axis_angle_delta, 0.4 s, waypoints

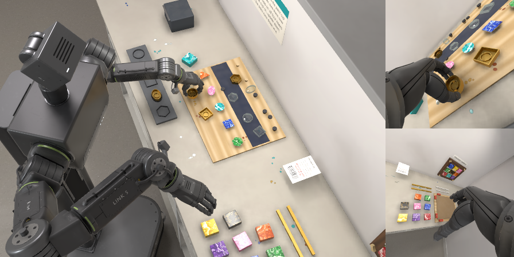R 474 -165 449, 0 0 -100, 100 0 0, 81, tips 13 -10 103, 18 89 104, 3 90 105, -11 90 102, -24 88 86. L 311 450 45, 0 0 -100, -83 -56 0, 40, tips 13 -12 104, 20 -64 105, 5 -65 105, -8 -33 50, -18 -33 45. Base. Camera 598 -602 1531, -14 51 -85, 97 24 -2

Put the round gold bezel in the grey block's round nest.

right position: 0.0 0.0 0.0; rotation: -0.04 -1.00 -0.06 0.1
left position: -7.8 4.6 2.3; rotation: -0.02 0.00 1.00 5.9; gripper: 2.5; thumb: 0.1 -1.2 -0.1; index: -0.1 0.6 -0.1; middle: 0.0 0.6 -0.1; ring: -0.1 -0.1 -0.2; little: 0.0 -0.1 -0.2
base: 0.0 0.0 0.0
